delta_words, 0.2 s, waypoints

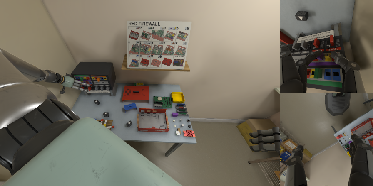R 411 326 48, 0 100 0, -83 0 56, 126, tips 0 -75 145, 23 74 147, 0 74 147, -23 74 147. L -499 597 596, 23 83 51, -91 0 40, 24, tips 0 21 145, 23 -101 131, 0 -20 147, -23 -102 129. Base. Camera 1656, 0 76 65, 100 0 0

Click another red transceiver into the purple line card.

R right 1 down 1 away 6 tipaway 0 L right 5 down 2 near 22 tipaway 1 cw 1 open 20t500519504i500497498m500500500r500501501 B501500498
